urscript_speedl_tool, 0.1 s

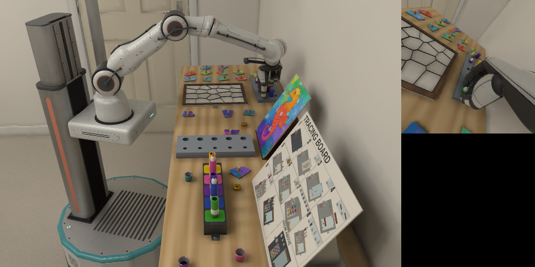R 284 720 1568, 1 100 4, 10 -4 99, 29, tips 21 41 177, 33 92 178, 8 91 178, -14 57 94, -30 56 84. Base. Camera 766, -1 52 86, 100 2 0

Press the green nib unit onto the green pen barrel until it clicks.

speedl(in_tool([0.005, 0.002, 0.002, 0.00, 0.00, 0.00]), a=5)
rq_move(212)
set_thumb([0.000, 0.030, 0.000])
set_index([0.000, -0.025, 0.000])
set_middle([0.005, -0.025, 0.000])
set_ring([0.000, 0.000, 0.000])
set_little([0.000, 0.000, 0.000])
set_base([0.000, 0.000, 0.00])
